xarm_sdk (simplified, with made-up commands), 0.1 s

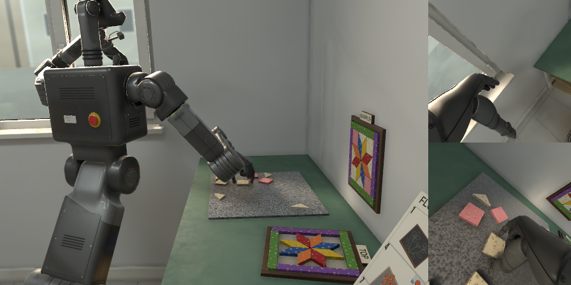R 391 -375 25, 0 -1 -100, 29 -96 1, 38, tips 15 10 125, 15 83 126, 6 44 74, -9 40 66, -21 39 59. L 388 200 478, 0 0 -100, -100 0 0, 96, tips 15 12 123, 21 -106 124, 4 -106 125, -13 -107 122, -28 -104 102. Base. Camera -929 -822 527, 89 39 -23, 39 -92 -4
right.set_servo_cartesian([391.3, -375.1, 25.1, 179.6, 0.3, 16.7])
right.set_gripper_position(341)
right.move_thumb(15.0, 10.1, 124.7)
right.move_index(15.3, 83.4, 125.6)
right.move_middle(6.5, 43.7, 74.0)
right.move_ring(-9.5, 40.0, 65.6)
right.move_little(-21.5, 39.4, 59.2)
left.set_servo_cartesian([388.1, 199.9, 477.8, -179.9, -0.1, -90.0])
left.set_gripper_position(850)
left.move_thumb(15.0, 12.0, 123.1)
left.move_index(21.1, -105.7, 124.2)
left.move_middle(4.0, -106.2, 125.3)
left.move_ring(-12.5, -106.9, 121.5)
left.move_little(-28.1, -104.4, 102.2)
base.move(0.0, 0.0, 0.0)

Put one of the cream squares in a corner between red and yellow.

right.set_servo_cartesian([391.3, -374.8, 25.4, 179.6, 0.2, 16.7])
right.set_gripper_position(331)
right.move_thumb(15.1, 12.9, 124.7)
right.move_index(15.3, 81.0, 125.6)
right.move_middle(6.5, 43.7, 74.2)
right.move_ring(-9.5, 39.9, 65.5)
right.move_little(-21.2, 39.5, 58.8)
left.set_servo_cartesian([388.1, 199.8, 477.8, -179.8, -0.1, -90.0])
